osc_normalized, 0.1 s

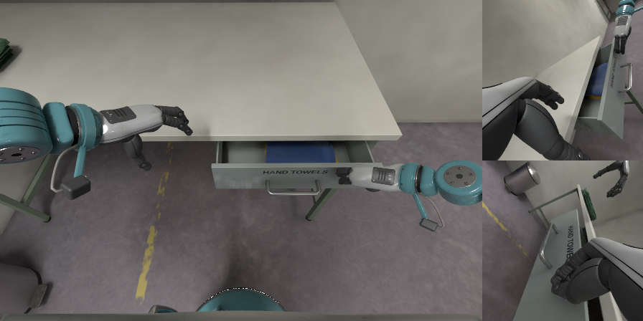R 452 -271 734, 44 10 -89, 17 97 19, 0, tips 14 41 123, 22 51 125, 4 48 125. L 440 148 898, 17 -17 -97, -68 70 -24, 90, tips 15 6 124, 21 -99 125, 4 -99 125. Base. Head 0 57. Camera 177 0 1255, 54 0 -84, 0 -100 0

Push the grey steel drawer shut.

[0.056, 0.000, -0.001, 0.001, -0.019, -0.006, 1.00, 0.000, 0.000, 0.000, 0.000, 0.000, 0.000, 0.000, 0.000, 0.000, 0.000, 0.000, 0.000, 0.000, 0.000, 0.000, -0.87, 0.000, 0.000, 0.000, 0.000, 0.000, 0.000, 0.000, 0.000, 0.000, 0.000, 0.000, 0.000, 0.000, 0.000]
